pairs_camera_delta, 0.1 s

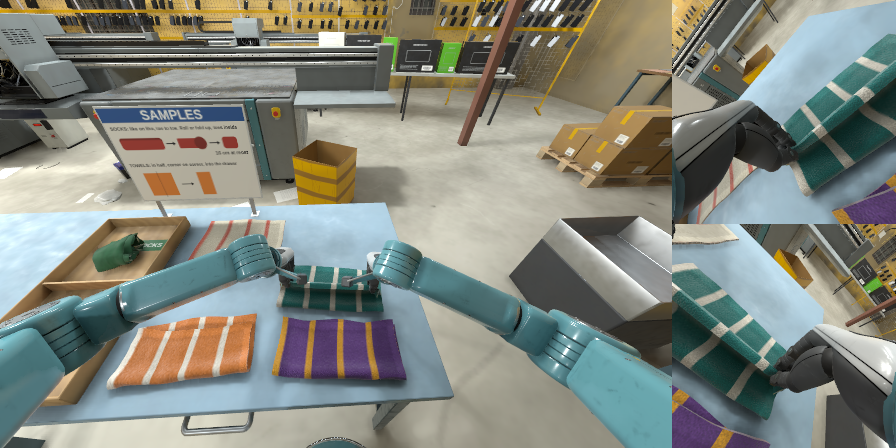R 95 160 586, 0 79 61, 6 -61 79, 0, tips 15 37 125, 22 51 126, 6 50 125. L -129 150 597, -1 79 62, -5 62 -79, 0, tips 17 -37 124, 22 -51 126, 7 -50 125. Base. Head 0 42. Camera 1384, 0 -74 -67

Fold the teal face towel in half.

R: position x=+1 y=-6 z=+10 rotation rx=-0.5 ry=+0.2 rz=+0.5 thumb thumb_x=+4 thumb_y=+40 thumb_z=-21 index index_x=-3 index_y=-27 index_z=-14 middle middle_x=-1 middle_y=-12 middle_z=-7 | L: position x=+1 y=-7 z=+11 rotation rx=-1.1 ry=+0.9 rz=+0.2 thumb thumb_x=+4 thumb_y=-36 thumb_z=-19 index index_x=-4 index_y=+26 index_z=-14 middle middle_x=-1 middle_y=+12 middle_z=-8 | base forward=+0 left=+0 turn_left=+0.0 | head pan=+0.1 tilt=-0.1
